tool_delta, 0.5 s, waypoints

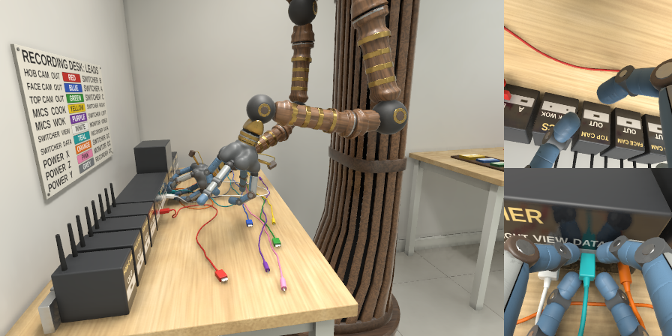R -337 392 1176, -91 40 -13, 14 58 81, 31, tips 0 -26 179, 26 0 179, 0 25 178, -24 -1 178. L -94 306 834, -42 91 -7, 85 37 -38, 33, tips 0 26 163, 146 0 158, 0 -26 163, -144 0 160. Base. Camera 436, -1 25 97, 100 3 0

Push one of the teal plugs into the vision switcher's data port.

R502498480500500500503t500501501i499500500m500503501r495501503 L500500500500500500499t500500500i500500500m500500500r498500498 B500500500
